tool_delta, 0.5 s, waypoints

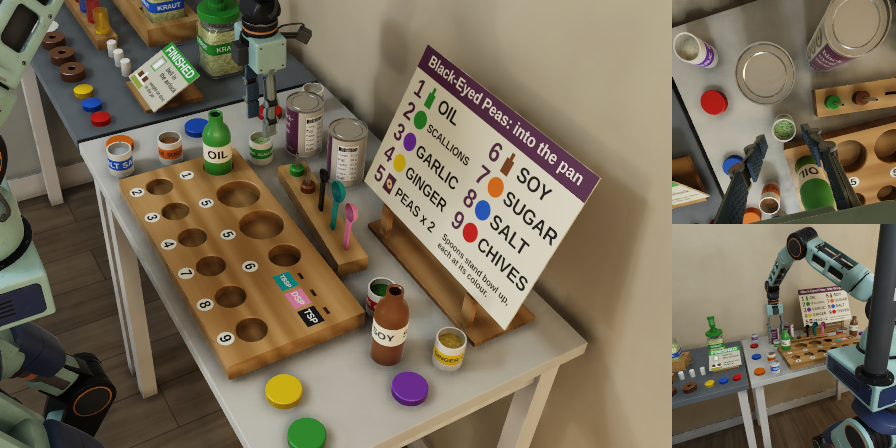R -99 849 1287, 0 100 0, 50 0 -87, 60. Base. Camera 951, 3 65 76, 100 -5 0

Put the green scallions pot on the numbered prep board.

R499501545500500500500 B500500500
